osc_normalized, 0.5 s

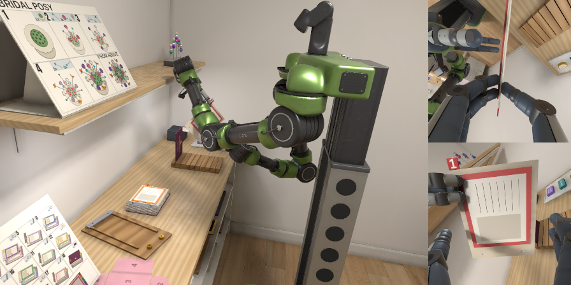R 436 -267 311, 63 -78 -1, -51 -41 -75, 126, tips 0 -81 143, 12 79 143, -12 80 143. L 453 -298 399, -54 -28 -79, 57 -82 -10, 0, tips 0 8 145, 12 -8 146, -12 -7 146. Base. Camera 155 1094 760, 17 -92 -36, -98 -20 6

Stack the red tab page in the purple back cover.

[0.111, -0.140, -0.003, 0.009, 0.018, -0.007, -1.00, 0.000, 0.000, 0.000, 0.000, 0.000, 0.000, 0.000, 0.000, 0.000, 0.000, 0.000, 0.000, 0.000, 0.000, 0.000, 0.99, 0.000, 0.000, 0.000, 0.000, 0.000, 0.000, 0.000, 0.000, 0.000, 0.000, 0.000, 0.000]
